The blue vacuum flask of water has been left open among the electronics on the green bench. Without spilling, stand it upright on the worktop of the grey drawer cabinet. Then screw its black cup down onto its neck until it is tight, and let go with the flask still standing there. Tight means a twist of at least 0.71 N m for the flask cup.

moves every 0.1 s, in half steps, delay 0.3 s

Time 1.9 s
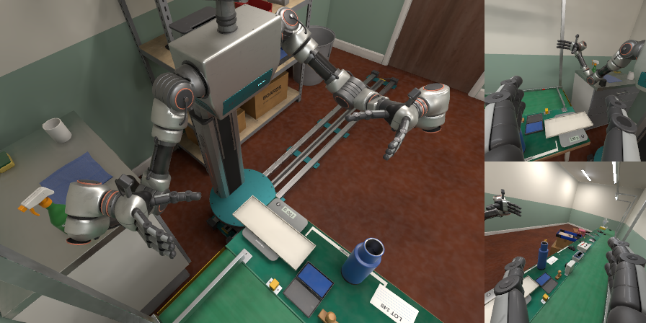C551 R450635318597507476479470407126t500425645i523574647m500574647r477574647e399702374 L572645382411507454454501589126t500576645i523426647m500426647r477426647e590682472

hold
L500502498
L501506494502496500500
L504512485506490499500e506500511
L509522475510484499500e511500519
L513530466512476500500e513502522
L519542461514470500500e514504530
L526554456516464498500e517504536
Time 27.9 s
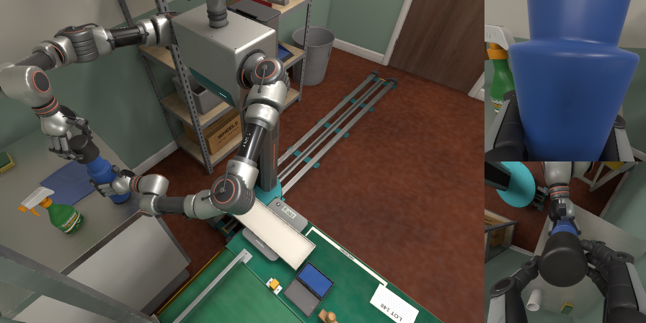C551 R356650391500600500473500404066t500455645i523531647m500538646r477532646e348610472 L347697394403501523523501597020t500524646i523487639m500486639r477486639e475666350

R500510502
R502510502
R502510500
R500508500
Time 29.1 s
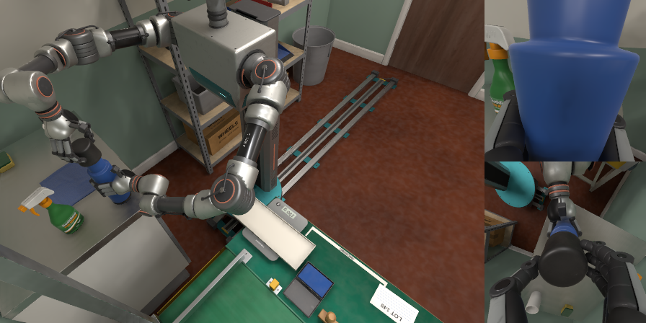C551 R357655391500600500473500404066t500455645i523531647m500538646r477532646e347613472 L347697394403501523523501597020t500524646i523487639m500486639r477486639e475666350

R500530502
R500518500
R500508500500514500500 L500500500500498500500
R498502502500534500500 L502500500500496500500
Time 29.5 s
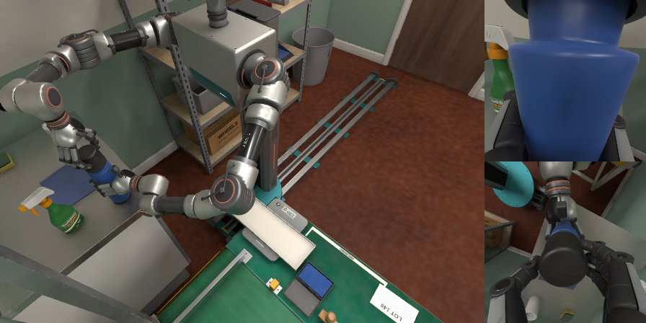C551 R357663391500600500473500404066t500455645i523531647m500538646r477532646e346618473 L347697394403501523523501597020t500524646i523487639m500486639r477486639e475666350

R498502502500560500500 L500500500498492498500
R496504503502582500500 L500498498498490498500
R496504503502600500500 L499498496500488500500
R498504502500610500500 L499498494500486500500
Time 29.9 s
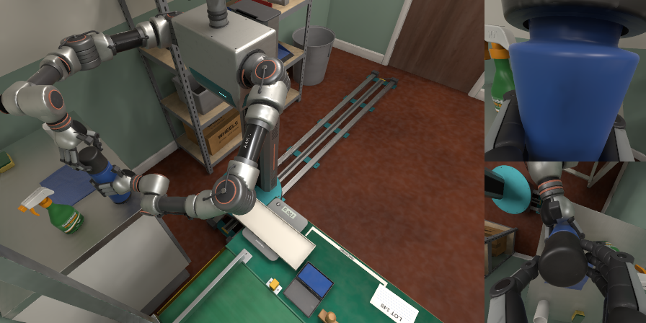C551 R356664391500600500450499414066t500455645i523531647m500538646r477532646e345618473 L347697394402501520520501598020t500524646i523487639m500486639r477486639e476670352

R498504502500614500500 L499498494498484500500
R498504502500616500500 L499498494498484500500e509540523
R499504504500616500500 L499498496500484500500
R501504504502616500500 L499498496500484500500
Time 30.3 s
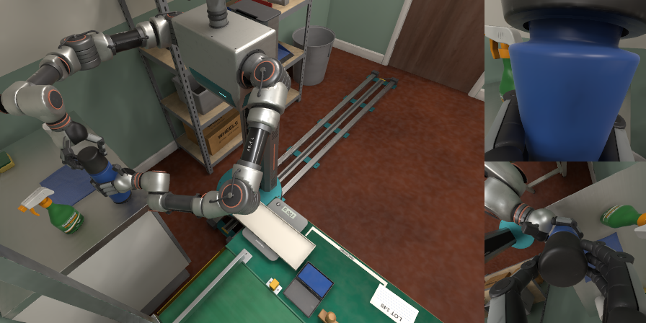C551 R356664392500600500403500477066t500455645i523531647m500538646r477532646e345618473 L347697393401501510510501599020t500524646i523487639m500487639r477486639e479678355

R501504504502618500500 L499498494498484498500
R502502502500616500500 L501498494500484498500
R502504502500616500500 L499498496500484500500
R503504504500616500500 L500498498500484500500
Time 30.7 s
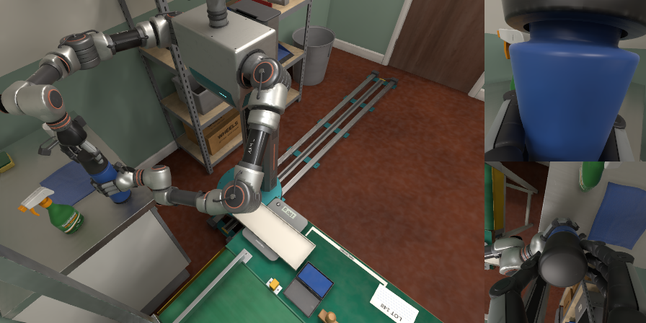C551 R356664392500600500421500561066t500455645i523531647m500538646r477532646e345618474 L347697392400501499499501600020t500524646i523487639m500487639r477486639e479683358

R504502501502616500500 L502498498500484498500
R504502501502616500500 L501498496500484498500
R504504499500616500500 L499498496500486500500
R502502500500616500500 L500498498500486498500
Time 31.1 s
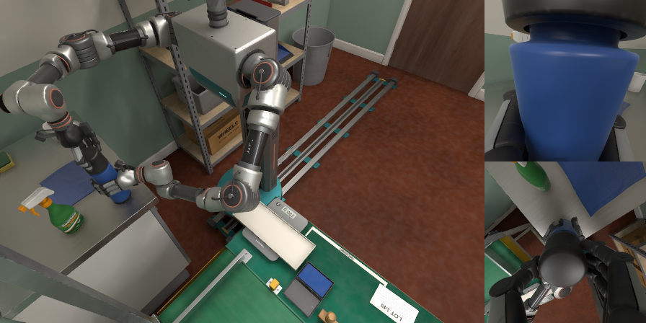C551 R357664393500600500497500600066t500455645i523531647m500538646r477532646e345617474 L347697391401501487487501599020t500524646i523487639m500487639r477486639e478685361

R502502500500616500500 L500498498500484498500
R502504498500614500500 L502498498500484498500
R502502498500614500500 L501498496500484498500
R501502496500616500500 L501498496500484500500e486506512
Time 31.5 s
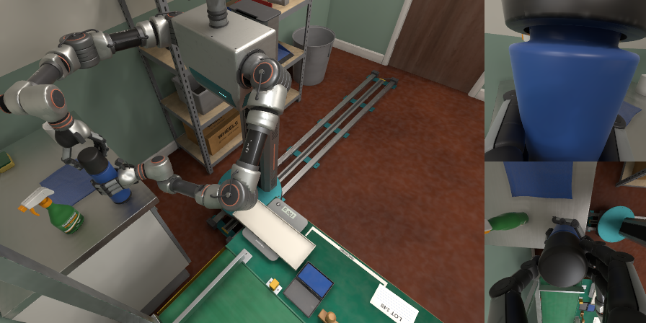C551 R357665393500600500576500565066t500455645i523531647m500538646r477532646e345617474 L347697389403501476476501597020t500524646i523487639m500487639r477486639e476687363

R501502496500616500500 L502498498500486498500e485500506
R500502498500612500500 L502500500500490498500e486496504
R498502498500606500500 L502498500500492498500
R497502496500598500500 L500498500500494498500
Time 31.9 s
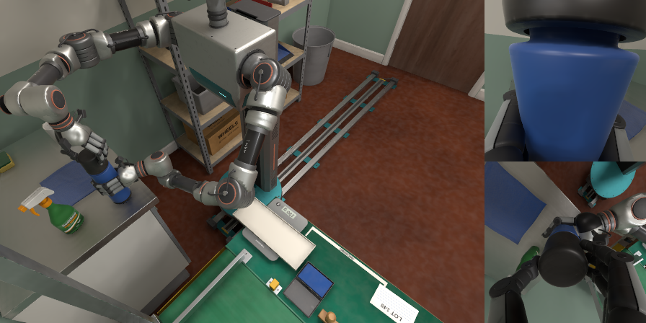C551 R358665392500600500598500482066t500455645i523531647m500538646r477532646e345617474 L347697388406501466466501594020t500524646i523487639m500487639r477486639e473688366

R498502498500582500500
R498502498500568500500
R498502498500556500500
R498502498500546502500 L502498500
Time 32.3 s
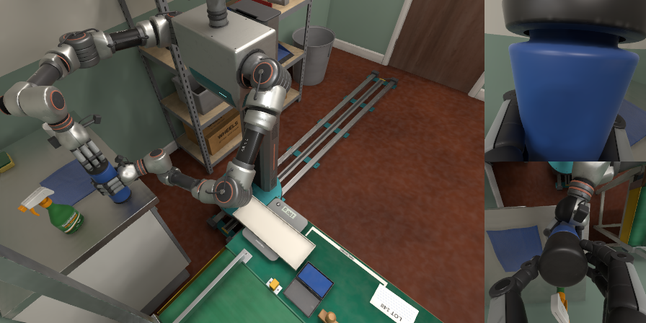C551 R357665391501600500562499421066t500455645i523531647m500538646r477532646e345616473 L347697388407501462462501593020t500524646i523487639m500487639r477486639e472688367

R498502500500536502500
R498502500500530500500
R498502500500520500500
R498502500500512500500
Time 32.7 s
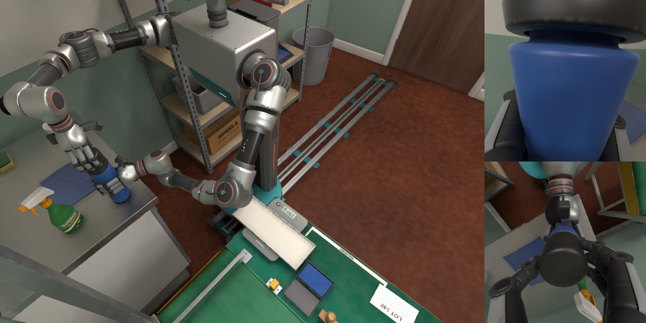C551 R357665391500600500534500406066t500455645i523530647m500538646r477532646e346616473 L347697388406501465465501594020t500524646i523487639m500487639r477487639e473688366

hold
hold
R498502500500506500500t500519498i500490498m500490499r500490499 L500500500500492500500t500487497i500507497m500507497r500507497
R498502500500504500500t500499500i500499500m500499500r500499500 L500500500500496500500t500499500i500501500m500501500r500501500
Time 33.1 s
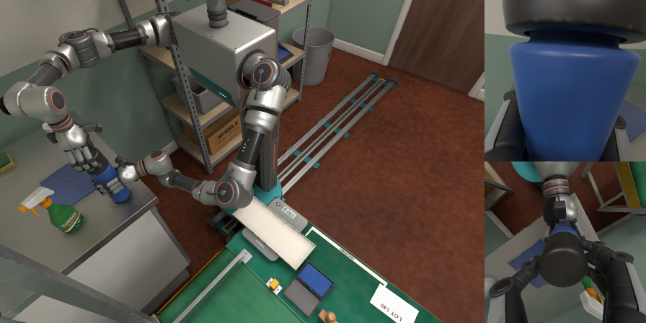C551 R357665391500600499528499404066t500455645i523530647m500538646r477532646e346616473 L347697388406501466466501594020t500525646i523487639m500487639r477487639e473688365

R498502500500502500500i500501500m500501500r500501500 Lt500501500i500499500m500499500r500499500
Rt500499500i500501500m500502500r500501500 L500500500500496500500t500500499i500499500m500499500r500499500
Rt500499500i500502500m500502500r500502500 Lt500500499i500499500m500499500r500499500
R498500500t500498500i500503500m500503500r500503500 Lt500500499i500498500m500498500r500498500
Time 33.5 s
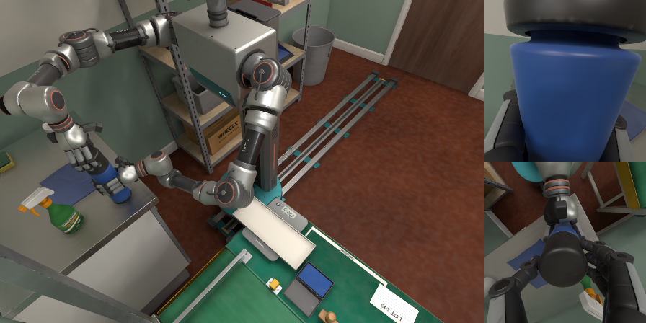C551 R357665391500600499529499404069t500452645i523532647m500539647r477534647e345616473 L347697388406500466466501594025t500528647i523486639m500486639r477485640e473688365

R498492500502498502500t500492500i500513500m500508500r500513500 Lt500508499i500487504m500487504r500487504
R500480500500494502500t500487500i500525499m500513500r500519500 Lt500515498i500476505m500477505r500477505
R502464500500490500500t500486500i500526499m500516500r500521500 Lt500520498i500466505m500466505r500466505
R500450500500484500500t500485500i500519499m500516500r500518500 Lt500518499i500474503m500474503
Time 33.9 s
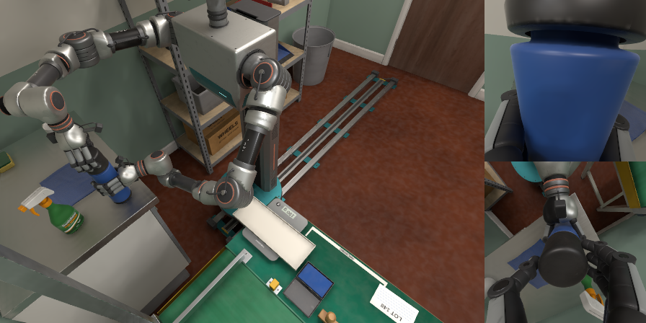C551 R357665391500600500529500404076t500450645i523537647m500543647r477538647e346615473 L347697388406500465465500594032t500531646i523481641m500481641r477481641e473688366

R503438504496480503500t500491500i500509500m500510500 Lt500516500i500480501m500479501r500479501
R505434509493478507500t500496500 L502500502t500516500i500484500m500484500r500484500
R509442519487480512500t500501500 L513500506t500516501i500487501m500487501r500483501
R512456527482482513500e478466549 L526498513t500513500i500487500m500487500r500489500e515496490
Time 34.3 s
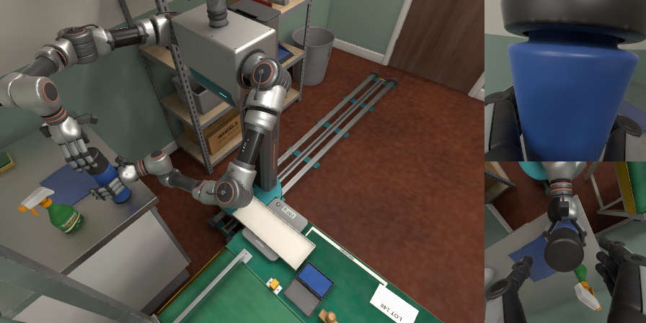C551 R357654391499600499540499408110t500434645i523563646m500561647r477562647e347610474 L347697388406500465465500594085t500551645i523448646m500448646r477447646e473688366

R514460530478482513500 L547494520t500510500i500493500m500493500r500494500e519484477
R514462530478482515500 L564492528500502500500t500507500i500498500m500498500r500499500e529486474
R514464528480484515500 L577490530500504500500t500503500r500501500e543496478
R514464528480484515500 L583490533500508500500r500501500
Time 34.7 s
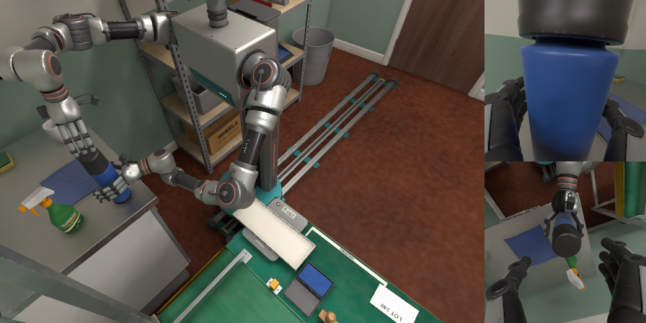C551 R359643396490598485553492416110t500435645i523564647m500562647r477563647e342602484 L353696391406500465465500594117t500566645i523432647m500431647r477432647e476687363

R514464528480482515500 L585490535498512500500
R514464528480482515500 L585490535498516500500
R511468525482486513500 L581490531500520500500
R509472519485488510500 L570492527500520502500
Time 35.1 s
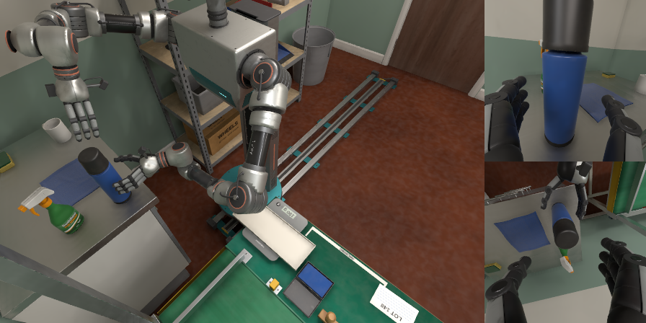C551 R362635402482592467565486426110t500435645i523564647m500562647r477563647e338598495 L371694398404501471471501596120t500569645i523432647m500432647r477432647e487686358

R506482513489490508500 L553494519500514502500
R503490510493494505500 L534496513500510500500
L515498508
hold
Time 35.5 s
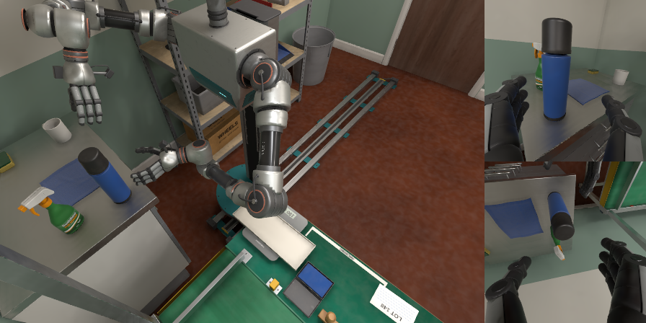C551 R364629407478586454574484434110t500435645i523564647m500562647r477563647e336597504 L387692405401501483483501599120t500570645i523432647m500432647r477432647e500683354

hold
R500500500
hold
hold
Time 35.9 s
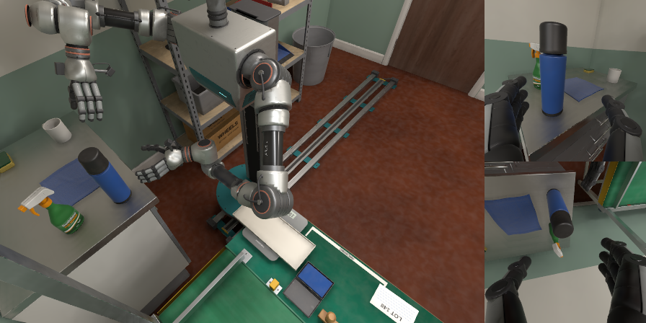C551 R364628407477585452574484435110t500435645i523564647m500562647r477563647e336597505 L389692406401501486486501599120t500570645i523432647m500432647r477432647e502682353

hold
hold
hold
hold
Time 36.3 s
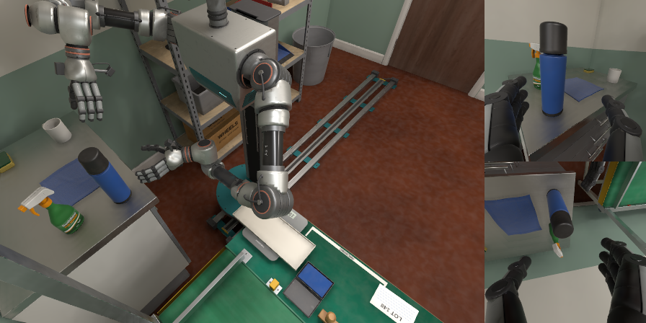C551 R365628407477585452574484435110t500435645i523564647m500562647r477563647e336597505 L389692406401501486486501599120t500570645i523432647m500432647r477432647e502682353

hold
hold
hold
hold
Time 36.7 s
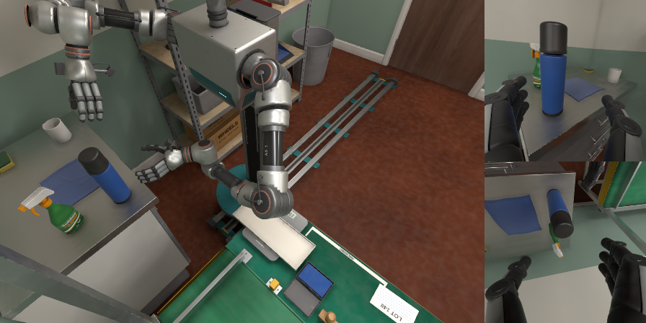C551 R364628407477585452574484435110t500435645i523564647m500562647r477563647e336597505 L389692406401501486486501599120t500570645i523432647m500432647r477432647e502682353

done
